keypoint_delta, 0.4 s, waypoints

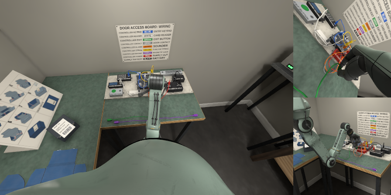R 70 599 478, 29 96 -1, -18 6 98, 0, tips 19 43 148, 23 69 151, 8 54 76, -13 52 67. Base. Head 14 53. Camera 1568, 0 80 60, 100 0 0

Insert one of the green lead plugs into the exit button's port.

R403473569393506482390505481t504519493i502480492m500499500r500500500 B500500500 E499500
